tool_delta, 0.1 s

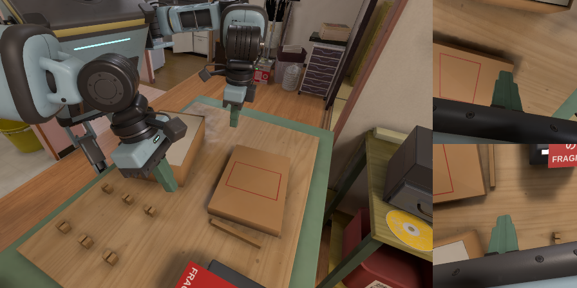R -77 329 267, 31 94 -10, -28 -1 -96, 0. L 63 339 504, 0 100 0, 29 0 96, 0. Base. Camera 477, 2 64 77, 100 -4 0

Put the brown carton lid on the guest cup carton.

R551487521499511502500 L449517505500500503501 B500500500
